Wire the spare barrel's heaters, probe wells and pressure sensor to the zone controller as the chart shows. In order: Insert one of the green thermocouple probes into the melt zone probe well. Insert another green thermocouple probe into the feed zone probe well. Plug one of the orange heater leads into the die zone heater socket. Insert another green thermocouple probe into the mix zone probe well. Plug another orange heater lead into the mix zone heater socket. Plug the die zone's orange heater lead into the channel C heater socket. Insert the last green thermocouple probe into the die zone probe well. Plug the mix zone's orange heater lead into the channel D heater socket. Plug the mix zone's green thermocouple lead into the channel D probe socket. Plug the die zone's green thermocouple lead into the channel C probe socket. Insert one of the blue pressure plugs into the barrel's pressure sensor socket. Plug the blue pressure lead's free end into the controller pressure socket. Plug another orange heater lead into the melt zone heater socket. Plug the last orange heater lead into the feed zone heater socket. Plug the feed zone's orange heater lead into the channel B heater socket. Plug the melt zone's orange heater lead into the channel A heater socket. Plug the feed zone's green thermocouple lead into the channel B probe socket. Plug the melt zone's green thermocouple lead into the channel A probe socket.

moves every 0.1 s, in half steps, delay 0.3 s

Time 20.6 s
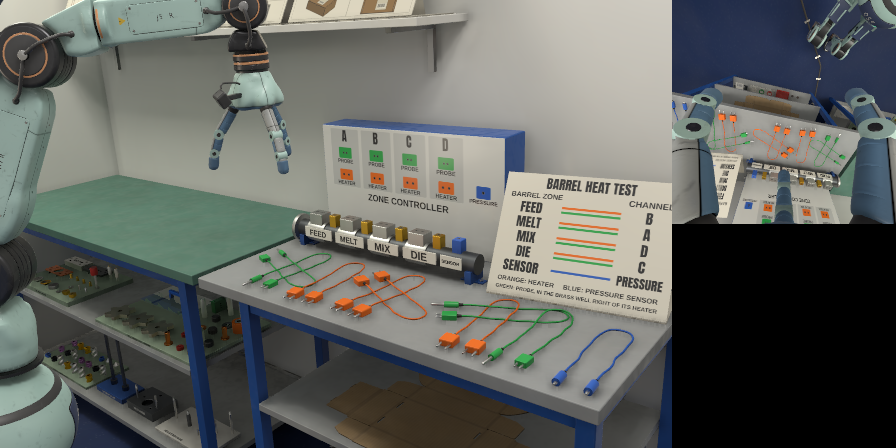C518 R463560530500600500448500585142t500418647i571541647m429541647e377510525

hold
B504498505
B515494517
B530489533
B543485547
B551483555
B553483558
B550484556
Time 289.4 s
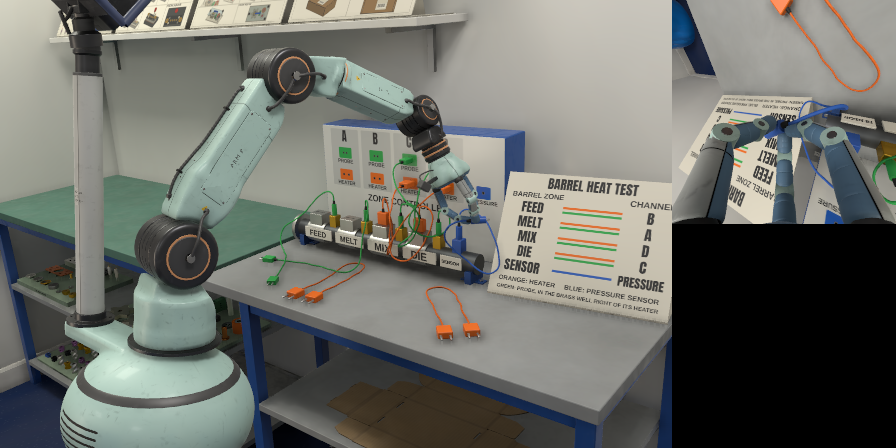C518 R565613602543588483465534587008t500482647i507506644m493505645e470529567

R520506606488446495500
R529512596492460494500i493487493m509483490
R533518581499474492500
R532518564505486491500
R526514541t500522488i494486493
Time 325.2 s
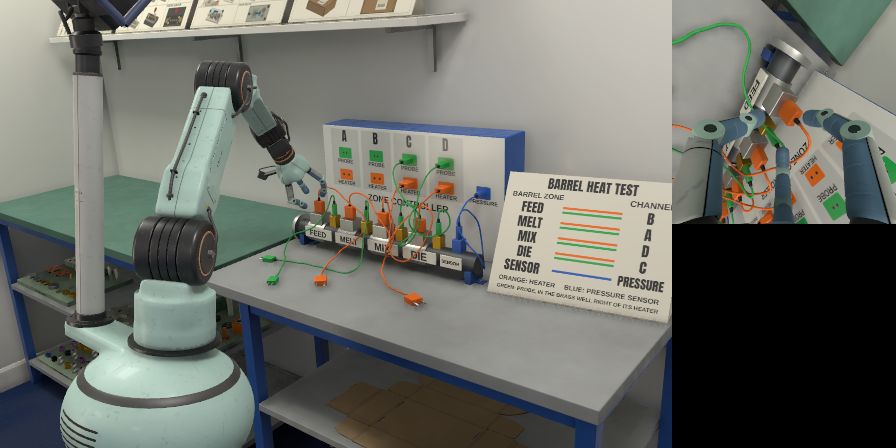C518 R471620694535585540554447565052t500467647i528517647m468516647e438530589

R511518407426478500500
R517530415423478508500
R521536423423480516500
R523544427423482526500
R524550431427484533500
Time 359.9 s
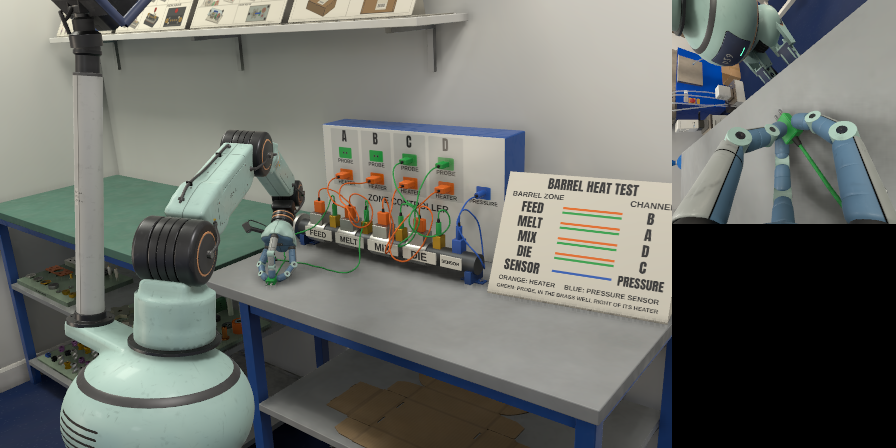C518 R449658641484564425513576563012t500496644i519508646m484507646e444572614

R498484499
R500494500
Rm513496494
hold
R500498500t500505497i484495493m516494492
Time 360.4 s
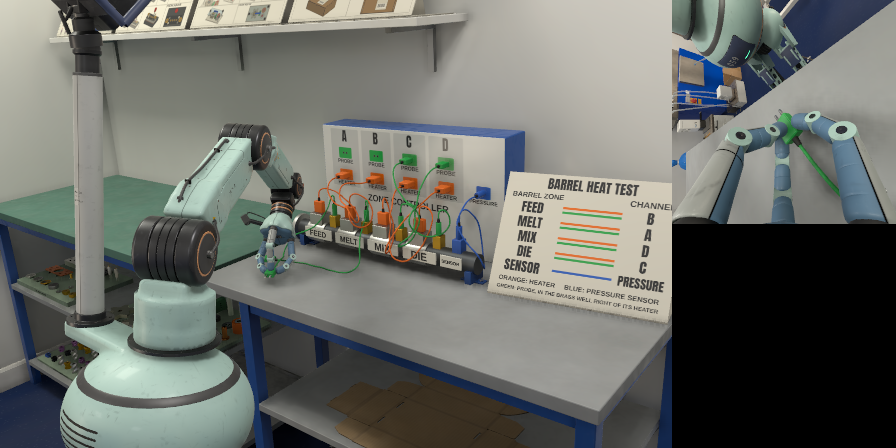C518 R448653641484564425513576563012t500496645i518508646m483507646e444569613

R502484501503498500500t500511493i476491487m524490486
R505464504508494499500t500513492i474490485m526489484
R509436508518484500500
R514414512528472501500t500511493i474490484m526490483
R521408515536456501500t500510494
R527412521541444501500
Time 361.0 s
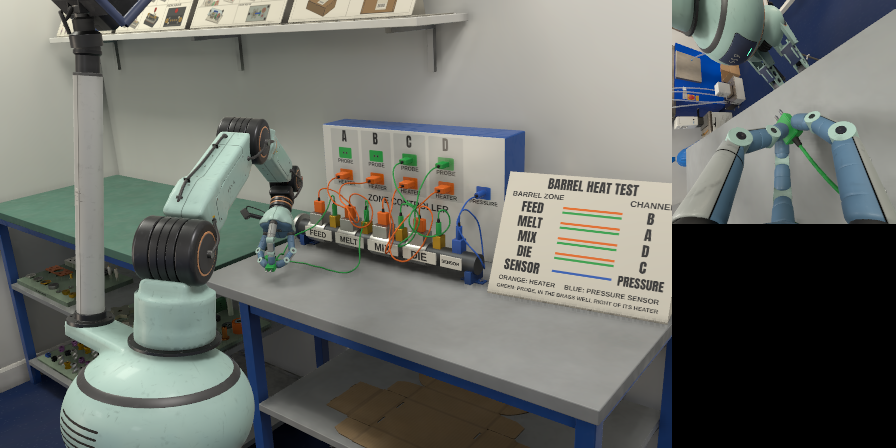C518 R450645642488570429509572569010t500498643i518507645m484506646e443561610

R530422526538438498500
R533428529535436496500
R535436530531434495500
R536442528528430492500
R538448530523430488500
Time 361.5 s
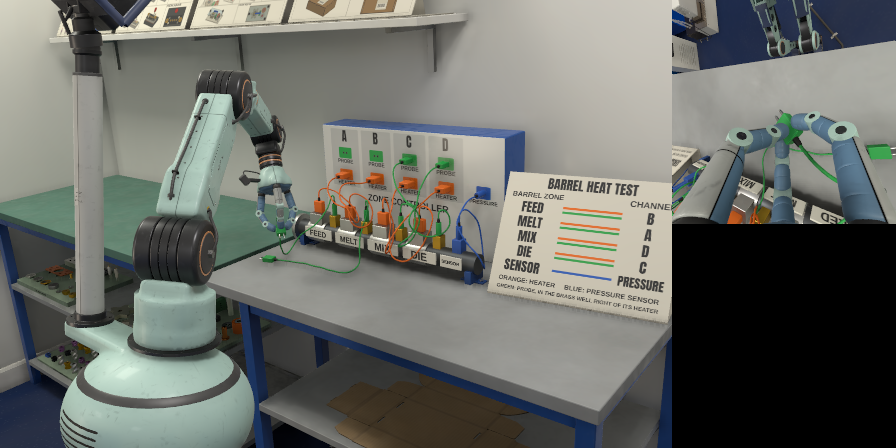C518 R458624649517590459469544584010t500498643i518507645m484506645e437534594

R538452532517430486500t500509495i473490484m527491483
R541456535514430483500
R543458536511430481500
R544462538508430478500
R547466540505430475500i472491483
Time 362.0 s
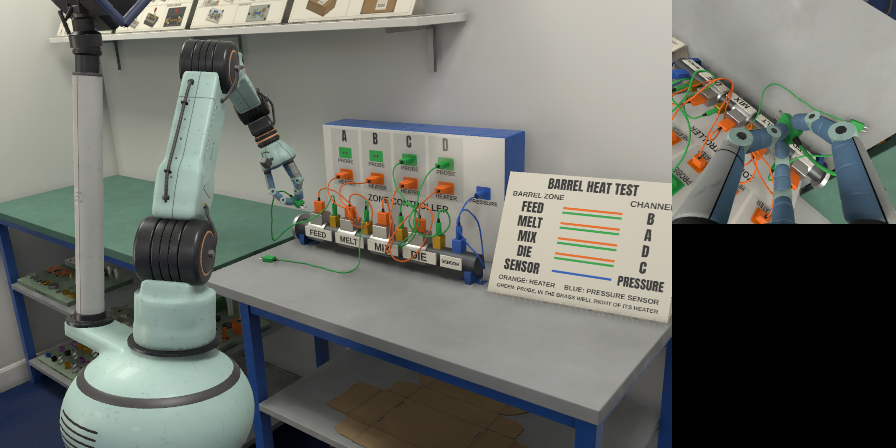C518 R469610659541591498424536555010t500498644i518507645m484506645e435521579

R550468543502432470500
R553472545499434467500
R555476550497434466500
R560480553497436463500t500508496m528491483
R564484560494438461500
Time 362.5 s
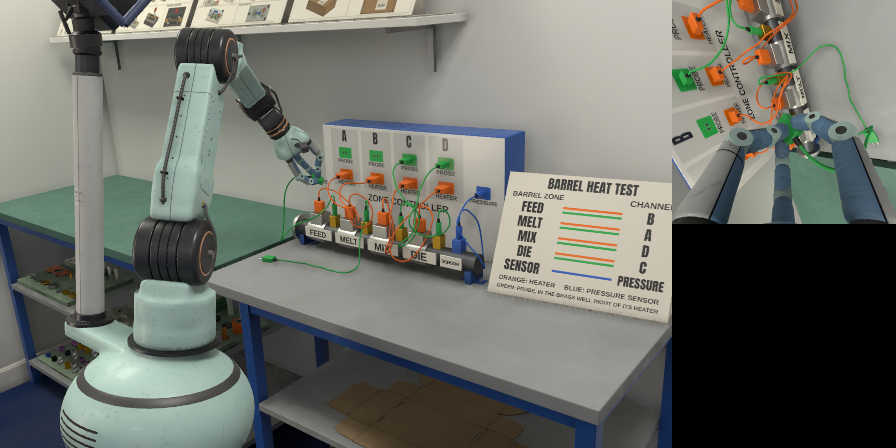C518 R482600671552579532416555501010t500498644i518508645m484507645e437517571

R569490567493440459500
R572498569494450461500
R571506568497462466500
R563512562501478477500t500507495m528492482
R554516554505492488500
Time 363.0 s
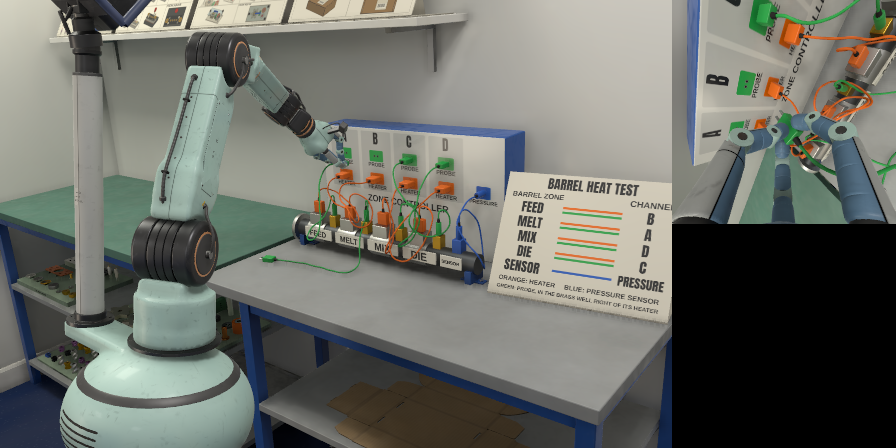C518 R500596688552564557452577458010t500498644i518508645m484507646e443521576

R540514539
R525510524503502497500t500506497i472492483
R512506510m528492483
hold
hold
